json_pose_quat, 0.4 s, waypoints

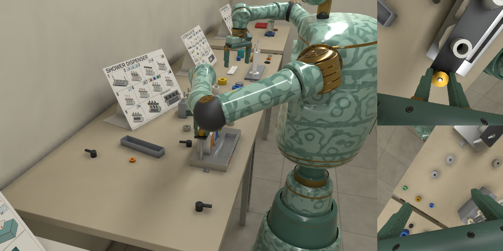R 363 -327 275, 1 1 -100, 64 77 1, 110. L 403 126 145, 0 0 -100, -96 -29 0, 27. Base. Camera 124 1206 730, 26 -86 -45, -96 -29 0
{"right": {"position": [0.363, -0.327, 0.275], "rotation": [0.005, 0.338, 0.941, 0.005], "gripper": 0.110}, "left": {"position": [0.403, 0.126, 0.145], "rotation": [0.001, 0.803, -0.596, 0.000], "gripper": 0.027}, "base": [0.000, 0.000, 0.000]}

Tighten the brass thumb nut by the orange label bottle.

{"right": {"position": [0.363, -0.328, 0.275]}, "left": {"position": [0.403, 0.126, 0.144], "rotation": [0.001, 0.926, -0.378, 0.000], "gripper": 0.039}}
